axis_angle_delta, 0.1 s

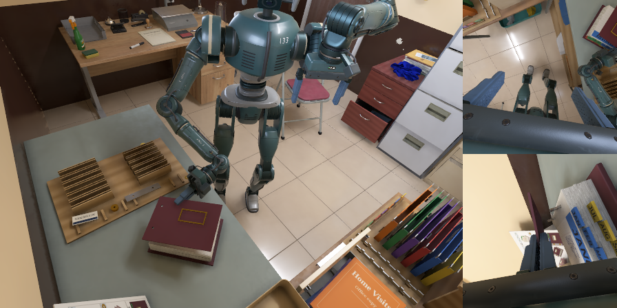R 596 -306 113, 72 -68 -16, -5 17 -98, 4. L 492 86 489, 0 0 -100, 0 -100 0, 110. Base. Camera 1090 -203 889, -68 8 -73, 4 100 8

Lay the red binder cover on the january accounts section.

right position: 0.0 0.4 -1.0; rotation: 0.14 -0.95 0.29 3.5; gripper: 0.0
left position: 0.0 0.0 0.0
base: 0.0 0.0 0.0
